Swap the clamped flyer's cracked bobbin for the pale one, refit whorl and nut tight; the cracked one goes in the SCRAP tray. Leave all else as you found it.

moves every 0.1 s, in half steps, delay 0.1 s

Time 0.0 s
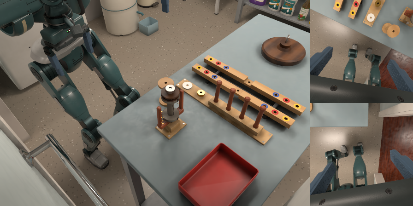C549 R436619397499600500444499417110e371576362 L513604448500600500444500417110e506562522

hold
B503502498
B511507493
B523514486
B535521479
B543527473
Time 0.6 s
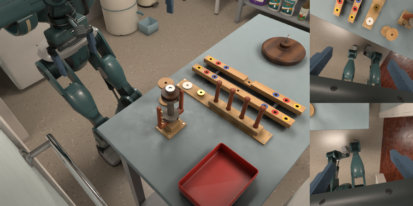C549 R441619396499600500442500419110e373576363 L518604444500600500442500419110e512562519

B549530469
B552531468
B553532467
B551531468
B545527471
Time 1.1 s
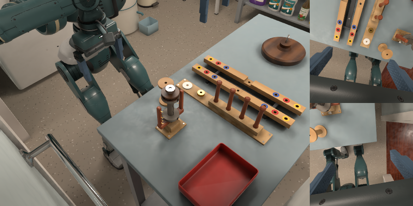C549 R461619388499600500433499426110e389576364 L544604427500600500433500426110e545562504

B537522477
B528517483
B517511489
hold
hold
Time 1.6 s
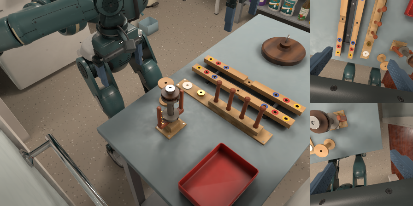C549 R473619383499600500428499431110e401576363 L558605416500600500428500431110e566562490

hold
hold
hold
hold
hold
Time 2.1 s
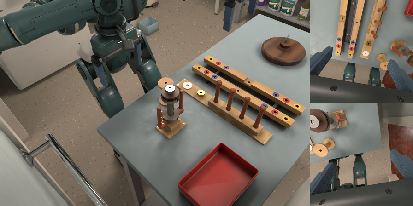C549 R472619383499600500428499431110e400576363 L557604416500600500428500431110e566562490

R485488493500518500496 L486490491500508500496
R468480486500534500481 L468484479500516500484
R440496472500542500500 L440500462500518500500
R421518463500542500479 L422524450500518500481
R414532459500542500500 L413540444500518500500
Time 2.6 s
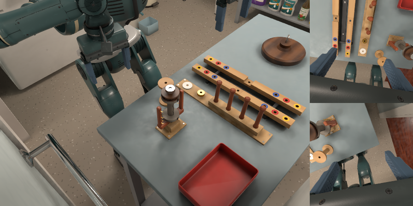C549 R461619378499600500412499453082e388581366 L546605409500600500420500440085e562561482

R419534462499542498492 L412542443500518500485
R441528473500542500500 L413542444500518500500e459508436
R467522485500538500500 L415542443500518500486
R485514493500522500500 L415544443500518500500
R496504498500508500500 L415544443498518501486
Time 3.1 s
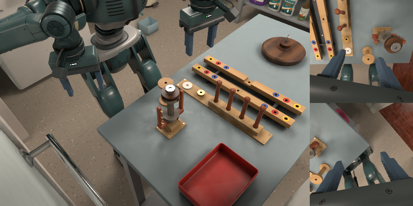C549 R447625372500600500401500484074e374589372 L525615396500600501412501453059e553564467

L417542446498518501500
L422540450498518501494
L443534462500518500500
L466526477500518500500
L486516491
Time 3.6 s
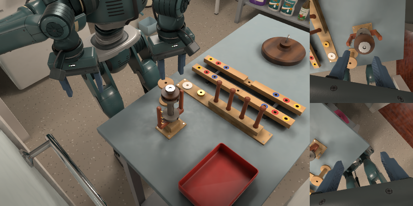C549 R447625371500600500401500486074e374589373 L505626383500600501405500470045e538572451

L495508496
hold
hold
L500500500
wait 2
L502514499500516500500
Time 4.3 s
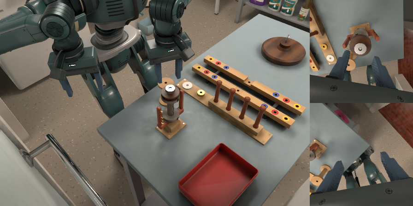C549 R447625371500600500401500486074e374589373 L504627383500600500404500471045e537572450

L503530498498530501500
L506544498498534501500
L506546498500534500500
L502536499500534500500
L499524498499532498500
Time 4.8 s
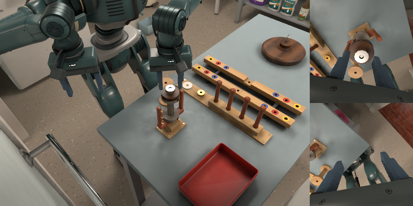C549 R447625371500600500401500485074e374589373 L505637382499600500400499501045e539578450

L500514500499518498500
L501510502500506500500
hold
hold
L499500498500500500470
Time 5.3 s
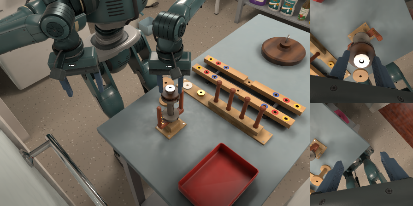C549 R447625371500600500401500486074e374589373 L505639382500600499400500510045e540580449

hold
L500500500
hold
hold
hold
L500498500500492500500
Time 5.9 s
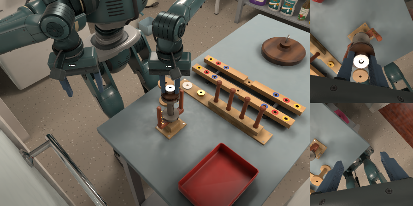C549 R447625371500600500401500486074e374589373 L505639382500600499400500510029e539580449

L500498500500454500500e496488501
L500498500500410500500
R500500500 L500498500500390500500
L500498500500386500500
L500498500500386500500
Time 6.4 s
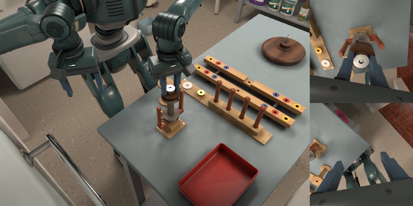C549 R447625371500600500401500486074e374589373 L505639382500600500414500448029e538577450

L498498501500388500500e492478503
L498498501500388500500
L497498500501386502500
L497498500500388500500
L497498500500388500500
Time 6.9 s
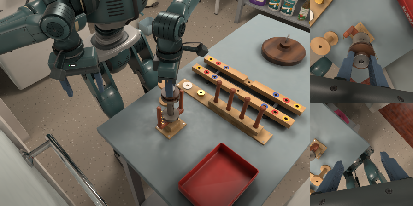C549 R447625371500600500401500485074e374589373 L506639382500600500491500400029e537573450

L497498500500386500500
L497498500498388501500e488478501
L497498500498388501500
L498498497500386500500
L498498497500388500500
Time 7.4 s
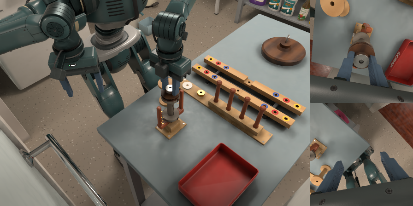C549 R447625371500600500401500485074e374589373 L506639382500600500587500451029e534568450

L498500497498386501500
L498500497498388501500e481476501
L498500497500388500500e486486501
L499500498500388500500
L499500498500386500500e503502500
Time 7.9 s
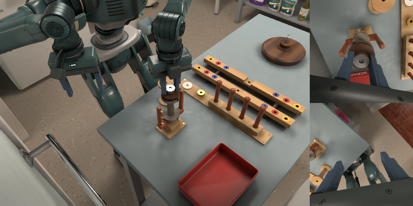C549 R447625372500600500401500486074e374589373 L506639382500600500591500541029e530564450

L499500498500386500500
L499498498500388500500e503502500
L499500498500388500500
L499498498500388500500e501502502
L499498498500388500500
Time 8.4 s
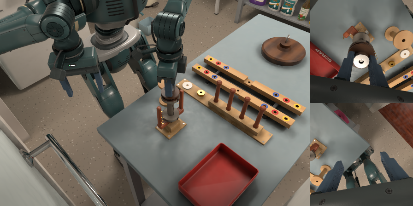C549 R447625371500600500401500485074e374589373 L505639382500600500510500599029e530564450

L499500498500394500500
L500500500500432500500
hold
L500500500500496500500
hold
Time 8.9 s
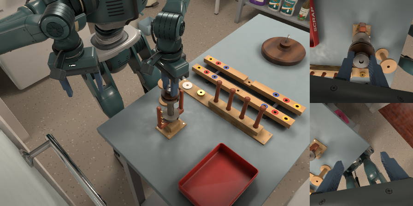C549 R447625371500600500401500486074e374589373 L505639382500600500443500582029e528562451

hold
L500500500500546500510
L500500500500592500500
L500500500500612500500
L500500500500612500500
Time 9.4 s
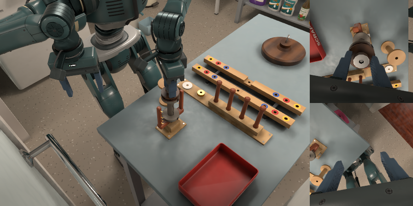C549 R447625371500600500401500485074e374589373 L505639382500600500493500600039e531565450

L500500500500612500500
L500500500500614500500
L502498499500612500500
L500500500500612500500
L500500500500612500500
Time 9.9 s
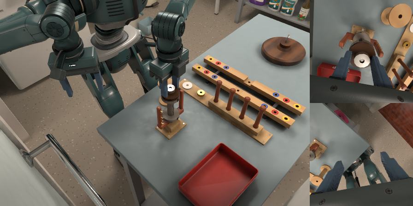C549 R447625371500600500401500485074e374589373 L505639382500600500576500565039e534569450

L500500500500612500500
L503500500500614500500
L500500500498614501500
L500500500500612500500
L500500500500612500500
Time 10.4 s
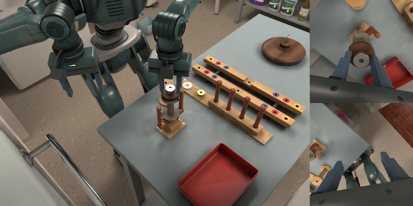C549 R447625371500600500401500486074e374589373 L505639382500600500594500467039e538574450

L500500500500614500500e504510499
L500502500500612500500
L500500500500612500500
L500500500500612500500
L500500500500614500500
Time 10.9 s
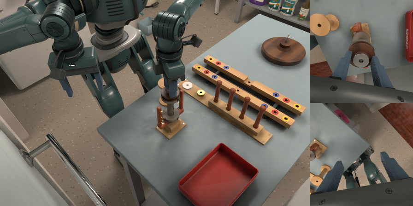C549 R447625371500600500401500485074e374589373 L505639382500600500520500402039e539578449

L500500500500614500500
L500500500500612500500
L502500499500612500500
L500500500500614500500
L500500500500612500500
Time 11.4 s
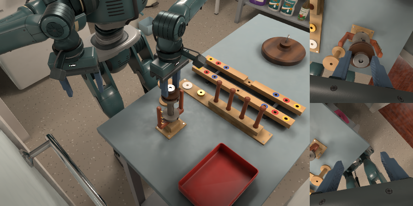C549 R447625371500600500401500486074e374589373 L505639382500600500418500442039e540582449

L500500500500612500500
L500500500500596500479
L500502500500520500500e500492503
L500500500500436500500
L500498500500396500500
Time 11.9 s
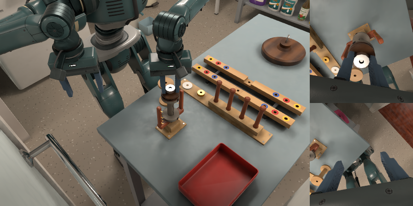C549 R447625371500600500401500486074e374589373 L505639382500600500401500487028e540583449

L500498500500388500500
L500498500500388500500
L500498500500388500500
L500498500500386500500
L500498500500386500500
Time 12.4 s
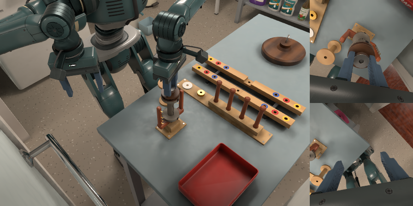C549 R447625371500600500401500486074e374589373 L505639382500600500470500404027e539580449

L499498498500386500500
L499498498500386500500
L499498498500388500500
L499498498500388500500
L499498498500388500500e492480503
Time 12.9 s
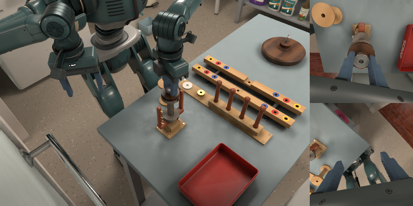C549 R447625372500600500401500485074e374589373 L506639382500600500560500420027e539577450

L499498498500386500500
L499498498500386500500
L499498498498388501500
L499498498498388501500
L499498498500386500500
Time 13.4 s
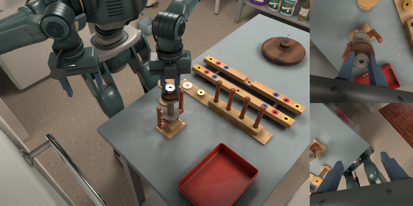C549 R447625371500600500401500486074e374589373 L505639382500600500599500511027e537573450

L499498498500386500500
L499498498498388501500
L499498498500388500500e484476502
L499498498500386500500
L499498498500388500500
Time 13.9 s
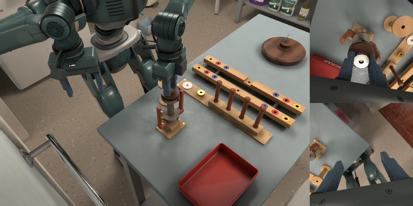C549 R447625371500600500401500486074e374589373 L505639382500600500541500591027e534568450

L499498498500386500500
L499498498500386500500
L500498500500396500500
L500500500500434500500
hold
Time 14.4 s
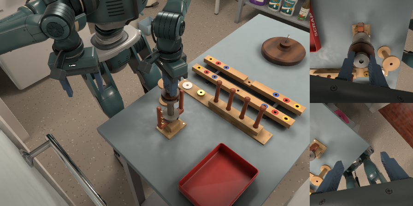C549 R447625371500600500401500485074e374589373 L505639382500600500447500585027e530563451

L500500500500496500500
hold
L500500500500508500512
L500500500500546500500
L500500500500588500500
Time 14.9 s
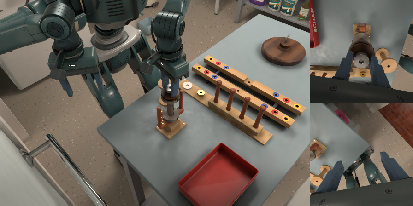C549 R447625371500600500401500486074e374589373 L505639382500600500448500585037e529563451

L500500500500608500500
L500500500500614500500
L500500500500612500500
L500500500500612500500
L500500500500612500500
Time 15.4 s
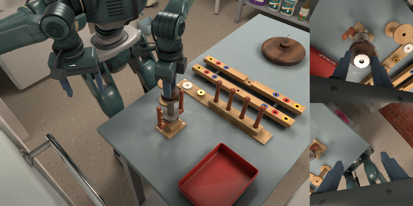C549 R447625371500600500401500486074e374589373 L505639382500600500552500585039e534569450

L500500500500614500500
L502500499500614500500
L503500500500614500500e508510501
L500500500498612501500
L500500500498612501500
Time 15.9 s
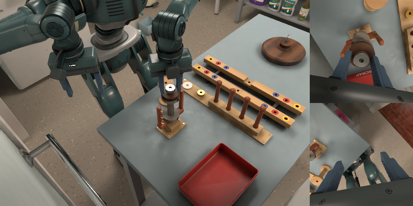C549 R447625371500600500401500486074e374589373 L506639382500600500600500508039e536573450

L500500500500614500500
L500500500500614500500
L500500500500612500500
L500502500499612498500
L500500500499612498500
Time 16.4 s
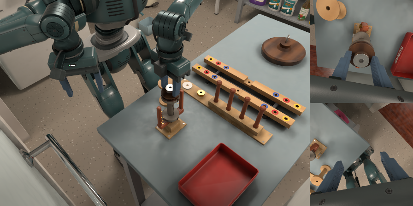C549 R447625371500600500401500485074e374589373 L505639382500600500557500418039e539577450

L500500500500614500500
L500500500500612500500
L500500500500612500500
L500500500500612500500
L500500500500612500500
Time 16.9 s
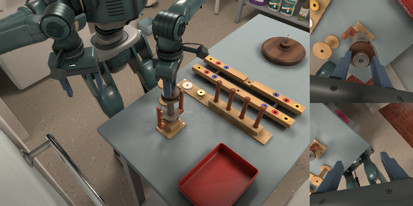C549 R447625371500600500401500486074e374589373 L505639382500600499458499409039e540580449

L500500500500612500500e500502500
L500500500500612500500
L500500500499612498500
L500502500499596498479
L500500500500522500500
